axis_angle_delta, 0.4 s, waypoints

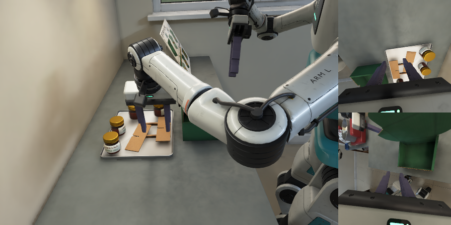R 348 23 221, -12 59 -80, 26 -75 -60, 34. L 515 276 117, 12 -27 -96, 91 41 0, 60. Base. Camera 200 795 523, 39 -77 -51, -90 -43 -5

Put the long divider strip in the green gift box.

right position: 0.0 0.0 0.0
left position: 3.2 -6.7 -2.3; rotation: 0.93 0.36 0.00 4.9
base: 0.0 0.0 0.0
